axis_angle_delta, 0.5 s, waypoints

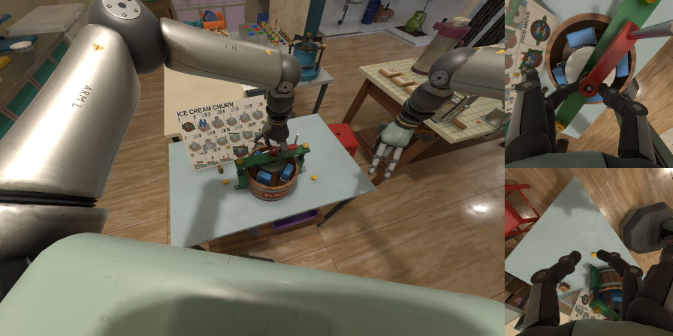R 579 -384 249, 0 0 -100, -98 20 0, 23, tips 0 -21 145, 23 102 129, 0 20 147, -23 101 131. L 560 -13 237, 9 -3 -100, -62 -78 -3, 24, tips 0 22 144, 23 -84 143, 0 -20 146, -23 -80 144. Base. Camera 127 8 736, 55 8 -83, 14 -99 0

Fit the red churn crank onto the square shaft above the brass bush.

right position: 0.0 0.0 0.0; rotation: -0.38 -0.27 -0.89 0.1; gripper: 2.4; thumb: 0.0 0.0 0.0; index: 0.0 0.0 0.0; middle: 0.0 0.0 0.0; ring: 0.0 0.2 -0.2
left position: 0.0 0.0 -1.0; rotation: 0.10 -0.11 0.99 2.7; gripper: 0.9; thumb: 0.0 -2.2 -0.9; index: 0.0 -0.5 -0.3; middle: 0.0 3.4 -1.7; ring: 0.0 0.0 0.0
base: 0.0 0.0 0.0
